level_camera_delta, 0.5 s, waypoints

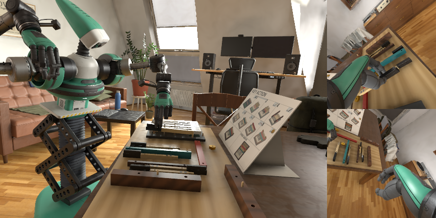R -355 50 673, 1 100 0, 84 -1 -55, 21, tips 15 29 125, 24 65 126, 7 65 126, -10 40 66, -21 39 60. L -7 246 883, 1 100 -7, -2 7 100, 6, tips 15 -36 124, 24 -57 125, 7 -58 126, -10 -40 59, -21 -40 53. Base. Camera 352, 1 20 98, 100 -5 0

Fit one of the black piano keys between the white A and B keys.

R500500500500500500501t500500500i500500500r500500499l499500500 L525468556502424499494t502482493i498508497m499509496r499498497l500498497 B500500500
